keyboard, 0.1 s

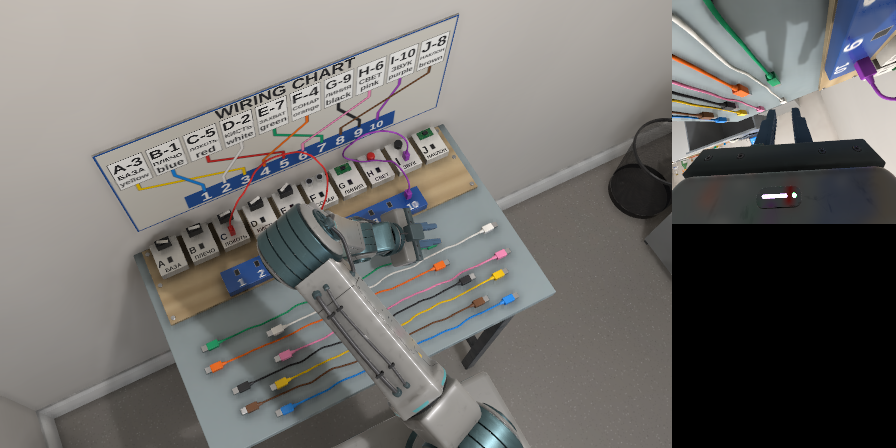R 216 1288 594, 75 58 34, -23 -25 94, 22. Base. Camera 1358, 1 90 43, 100 -1 0

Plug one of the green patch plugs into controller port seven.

> f4 k4 q4 l2
